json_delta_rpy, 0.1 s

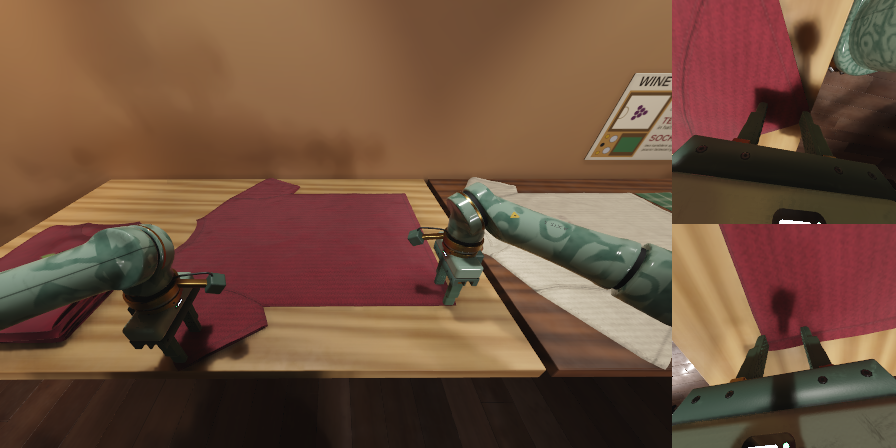R 583 -239 19, 0 -1 -100, 100 1 0, 46. L 460 269 26, 0 0 -100, -100 0 0, 46. Base. Head 0 36. Camera 211 0 462, 81 0 -58, 0 -100 0

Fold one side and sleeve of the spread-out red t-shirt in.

{"right": {"position": {"x": 0.1, "y": 0.1, "z": -0.6}}, "left": {"position": {"x": 0.3, "y": 0.0, "z": -0.6}}}
